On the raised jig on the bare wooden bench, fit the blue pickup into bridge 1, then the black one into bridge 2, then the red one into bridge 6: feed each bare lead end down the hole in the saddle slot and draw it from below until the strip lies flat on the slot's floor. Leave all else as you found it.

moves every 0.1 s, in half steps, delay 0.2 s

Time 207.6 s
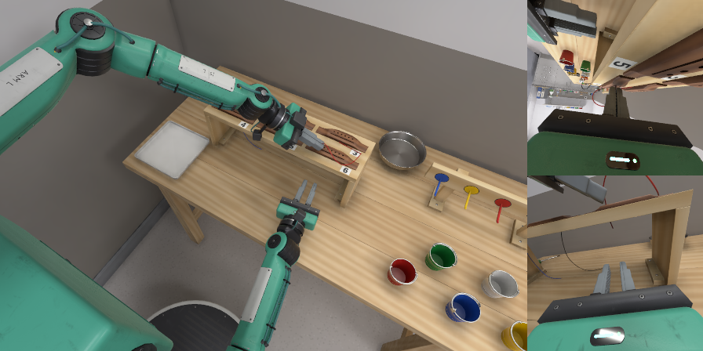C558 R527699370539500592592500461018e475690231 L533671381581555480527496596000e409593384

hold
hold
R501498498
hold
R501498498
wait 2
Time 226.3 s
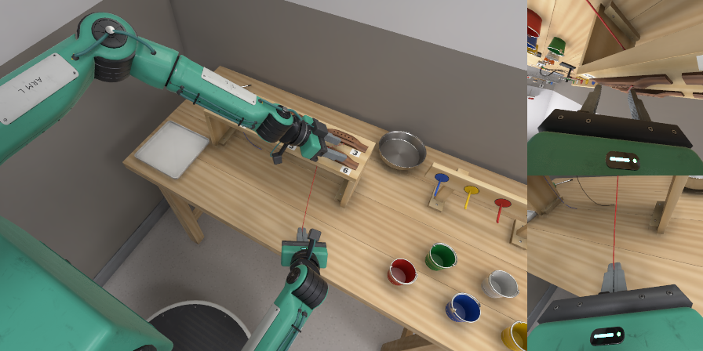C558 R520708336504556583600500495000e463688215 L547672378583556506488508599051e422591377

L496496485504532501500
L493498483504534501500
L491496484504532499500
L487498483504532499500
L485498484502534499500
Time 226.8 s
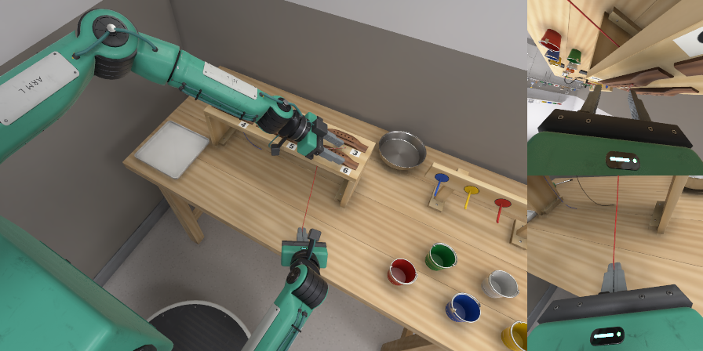C558 R520708336504556583600500495000e463688215 L546671375582556485515504599051e423590377

L485498484500534500500
L483498484500532500500
L484498486500528500500
L486498487498526501500
L489498491500518500500
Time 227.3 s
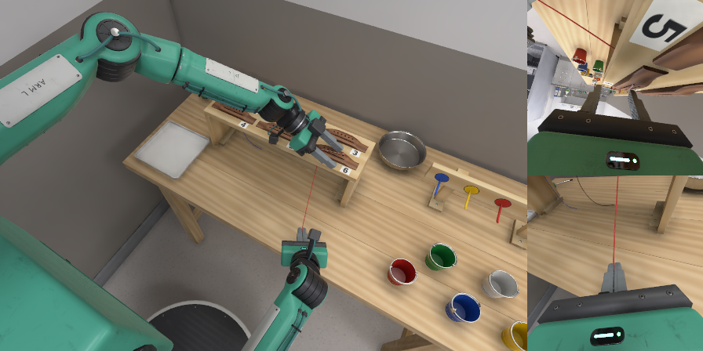C558 R520708336504556583600500495000e463688215 L542671371573556462544503590051e425591376

hold
hold
hold
hold
L498498499
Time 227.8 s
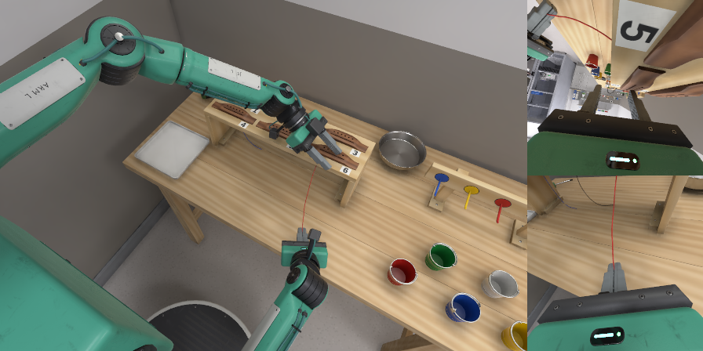C558 R520708336504556583600500495000e463688215 L541671370569556454553503584051e425592375

L498496499
R497500497 L496490499
R496500495 L490484503500498500500
R498500492 L480476510500494500500
R498502492 L466468518502490499500
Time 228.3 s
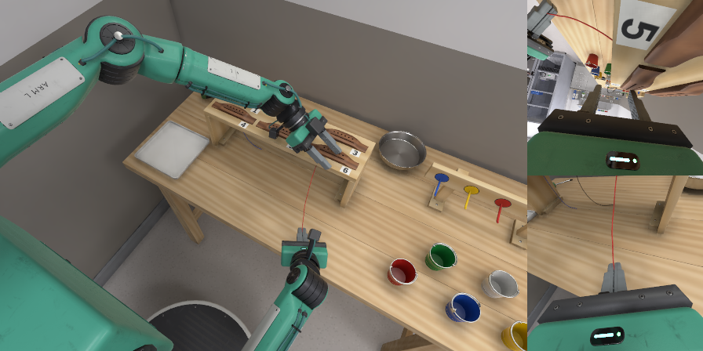C558 R520708336504556583600500495000e463687214 L540670370569556454553503585051e424591376

R496502493 L451462526504486501500
L446462530504482501500
L446468530504482501500
L457476523502484501500
L471482515502490501500
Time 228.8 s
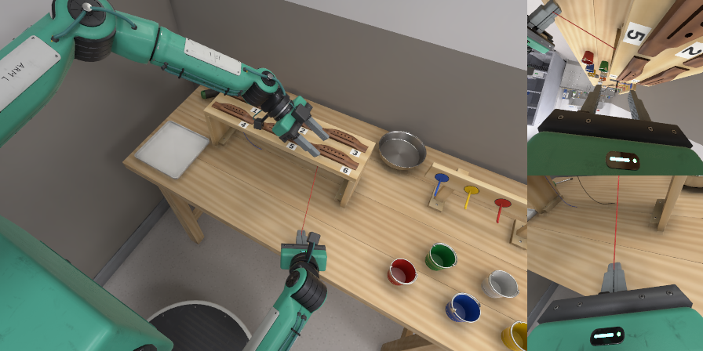C558 R520709335504556583600500495000e463687213 L529662377574557465542501591051e409579383

L485490506502494501500
L494496502
hold
hold
hold
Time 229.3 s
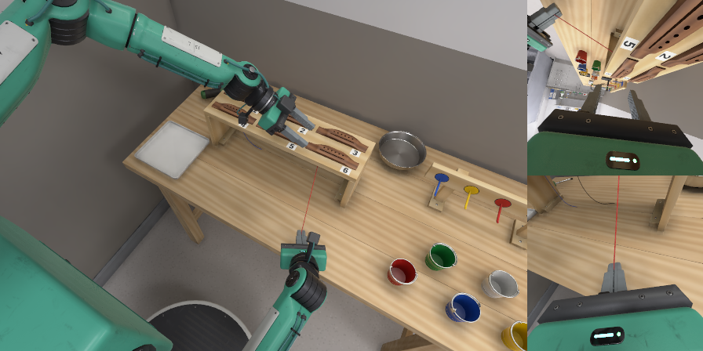C558 R520709335504556583600500495000e463687213 L524659380576559472535500594051e405575384

R499498498500500500522
hold
hold
hold
R499496496500500500538 L493496498500498500509
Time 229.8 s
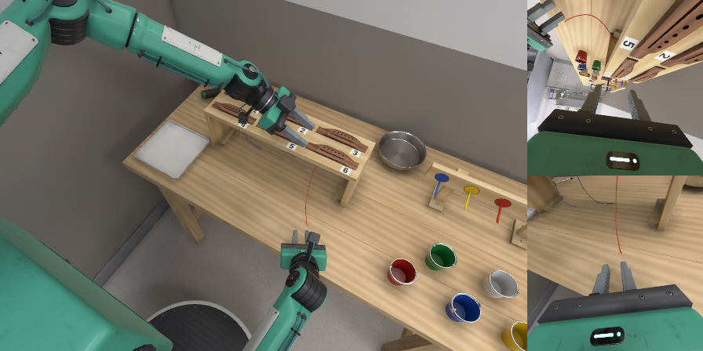C558 R520709334504556583600500495022e463687213 L524659380576559472535500594051e405575384

R498492494 L484492496501496502500
R499484490 L469484492501492504500
R498476484 L453478488500484506500
R498470478 L435470485500478508500
R497464474 L420464483503474510500
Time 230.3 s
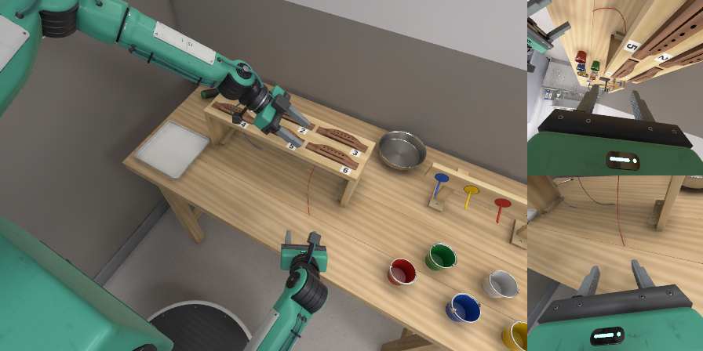C558 R520706332504556583600500495060e462687212 L518656379576561478528501596060e400569385

R497462474 L412462482501472510500
R498468478 L411462480501472510500
R499476484 L418464482501474510500
R501484487 L429468485501478510500
R500490494 L445476489500482508500
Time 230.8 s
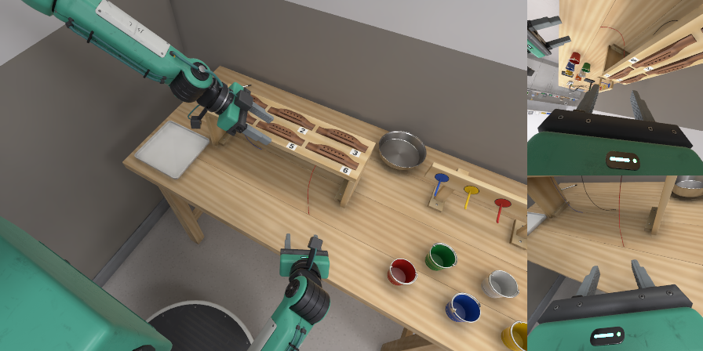C558 R519697326504556583600500495060e461686208 L495646375574567498502500600060e385547380

L464484491502488506500
L482492495501494504500
L493498498
hold
hold
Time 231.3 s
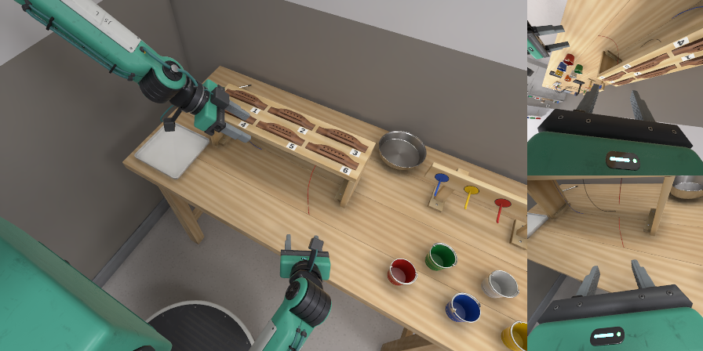C558 R519696326504556583600500495060e461686208 L486642373571570506492500600060e381538376

hold
hold
hold
L499498498
hold
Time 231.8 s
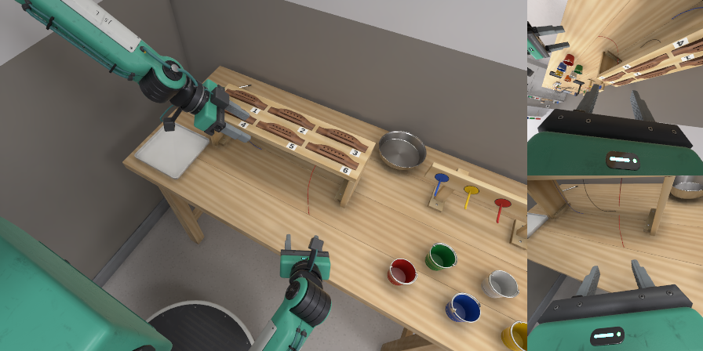C558 R519696326504556583600500495060e461686208 L486642373571571506492500600060e382538376

hold
hold
hold
hold
hold
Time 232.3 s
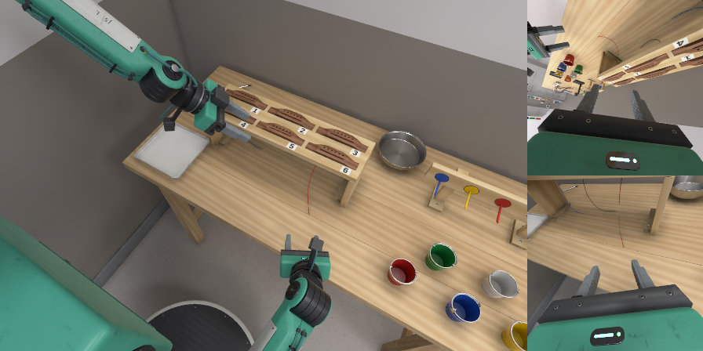C558 R519696326504556583600500495060e461686208 L486642373571571506492500600060e382538376

done
